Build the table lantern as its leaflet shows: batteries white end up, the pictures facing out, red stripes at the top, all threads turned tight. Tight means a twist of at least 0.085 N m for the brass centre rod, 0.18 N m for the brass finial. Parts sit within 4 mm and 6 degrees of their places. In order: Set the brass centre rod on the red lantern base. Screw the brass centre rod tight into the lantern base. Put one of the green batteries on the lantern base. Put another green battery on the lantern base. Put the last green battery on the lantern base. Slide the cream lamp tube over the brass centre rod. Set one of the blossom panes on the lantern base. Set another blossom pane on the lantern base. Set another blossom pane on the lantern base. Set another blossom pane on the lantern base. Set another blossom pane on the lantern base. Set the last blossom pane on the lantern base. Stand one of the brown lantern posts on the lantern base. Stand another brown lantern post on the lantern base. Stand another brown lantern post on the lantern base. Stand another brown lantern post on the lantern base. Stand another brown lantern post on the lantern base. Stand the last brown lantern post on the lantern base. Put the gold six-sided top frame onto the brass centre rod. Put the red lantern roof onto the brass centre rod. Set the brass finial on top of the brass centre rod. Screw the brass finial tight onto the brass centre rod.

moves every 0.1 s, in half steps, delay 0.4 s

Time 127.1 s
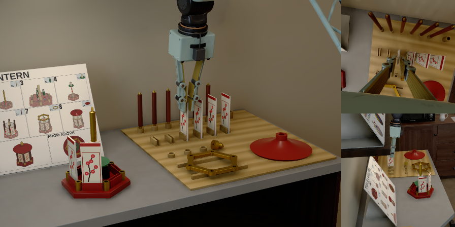C518 R511633685494599513590500543016e567497582

R500500500500500500484
R500500500
hold
hold
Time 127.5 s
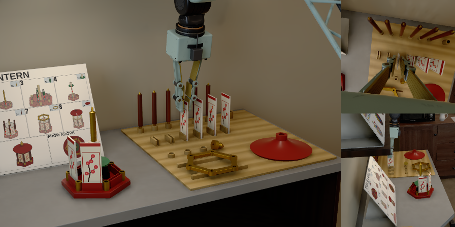C518 R510633687493599514590500543016e567497582

hold
hold
hold
hold
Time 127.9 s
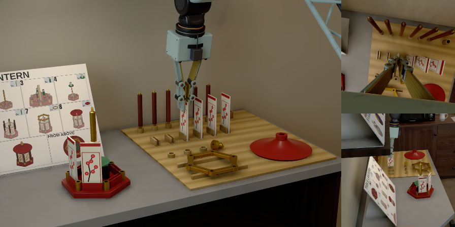C518 R510633687493599514590500543003e567497582

R500478500
R496458495500502500500
R476450478500508500500
R452464459500516500500
R428478437502526499500
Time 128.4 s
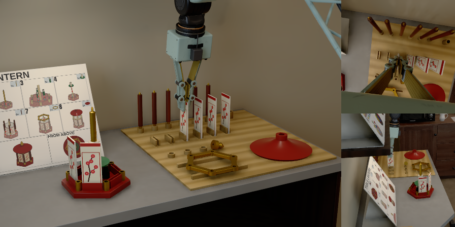C518 R510632687493599514590500543003e567497582

R414488421499530498500
R407492416499532498500
R405492417498532501500
R405492417498530501500
